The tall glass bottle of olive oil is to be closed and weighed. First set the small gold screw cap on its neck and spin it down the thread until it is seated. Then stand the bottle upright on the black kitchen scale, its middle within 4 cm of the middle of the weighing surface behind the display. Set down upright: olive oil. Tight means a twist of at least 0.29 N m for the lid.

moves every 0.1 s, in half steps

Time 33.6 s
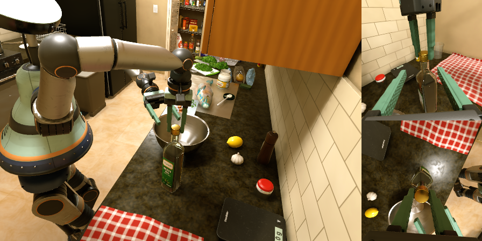C534 R501610398501600500400501505032e439540362 L494610411547523415413500451068e419588515

L533540445502498500492
L531530448
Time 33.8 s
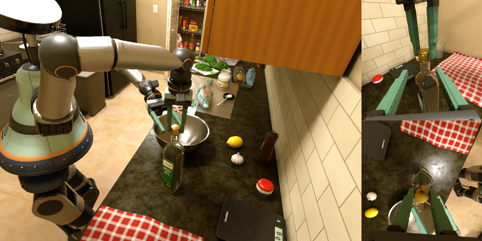C534 R501610398501600500400501505032e439540362 L498616404548524415413500451060e421591508

L528522452502500500495
L525516460
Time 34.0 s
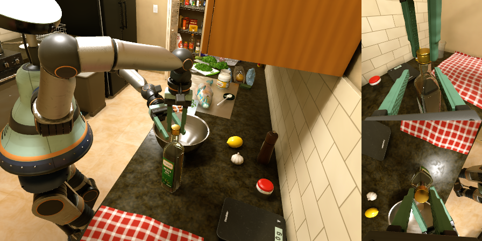C534 R501610398501600500400501505032e439540362 L501618398547524415413500451055e423594502

L519512469
L511508482
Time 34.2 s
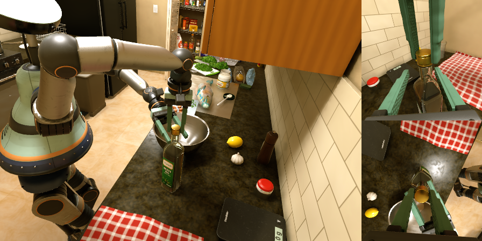C534 R501610398501600500400501505032e439540362 L502618396547524415413500451055e424596497

hold
L504500501
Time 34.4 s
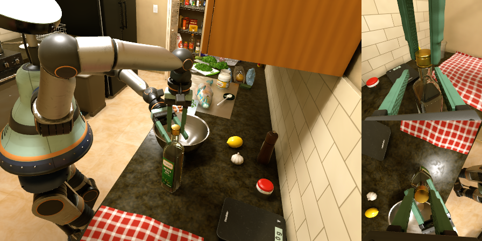C534 R501610398501600500400501505032e439540362 L503619395547524415413500451055e424597496

hold
L502502500500500502484
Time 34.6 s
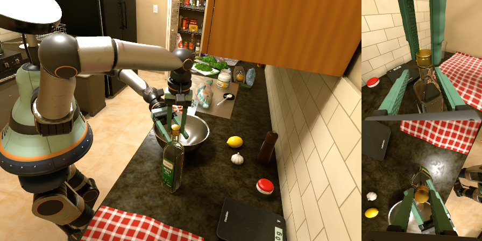C534 R501610398500600500400500505032e439540362 L503619395547524415413500451055e424596496

L496502497
L495502495
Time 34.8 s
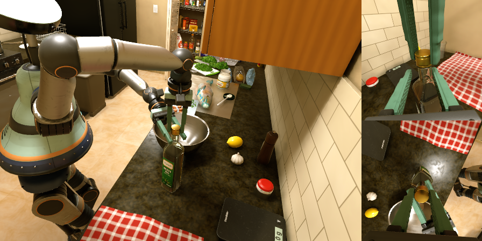C534 R501610398500600500400500505032e439540362 L502619395547525415413500451040e424596496

hold
hold
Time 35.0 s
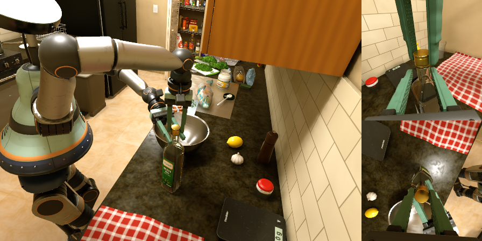C534 R501610398500600500400500505032e439540362 L502619395547525415413500451039e424596496

L502500500500500500460
hold
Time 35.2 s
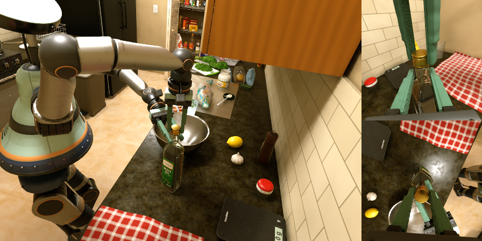C534 R501610398500600500400500505032e439540362 L501619394546525415412500452027e424596496

L506500503
hold
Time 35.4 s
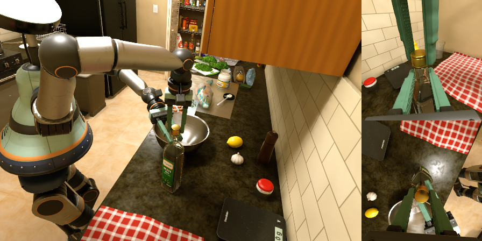C534 R501610398500600500400500505032e439540362 L501619394546525415412499452027e424596496

hold
hold
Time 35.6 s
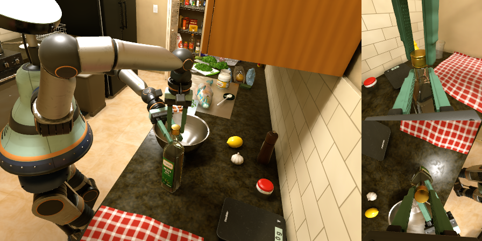C534 R501610398500600500400500505032e439540362 L501619394546525415412499452027e424596496

R500512498500504500500
R500512498500508500500e504506490
